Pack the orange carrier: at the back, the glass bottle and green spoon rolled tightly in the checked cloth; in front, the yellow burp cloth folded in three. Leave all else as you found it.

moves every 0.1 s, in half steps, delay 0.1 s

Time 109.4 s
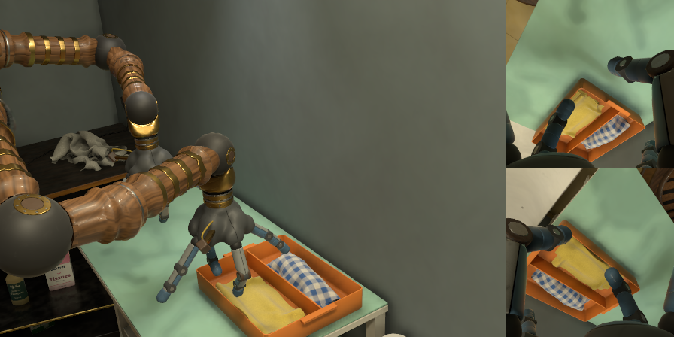C524 R475675502500600500449500586070t500455679i644500659m500545679r354500657e419593414 L425674586500600500456500590070t500544679i646500658m500455679r354500658e384587680

hold
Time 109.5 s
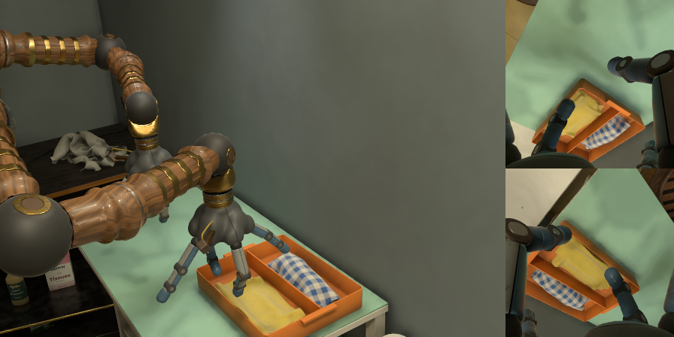C524 R475675502500600500449500586070t500455679i644500659m500545679r354500657e419593414 L425674586500600500456500590070t500544679i646500658m500455679r354500658e384587680

done
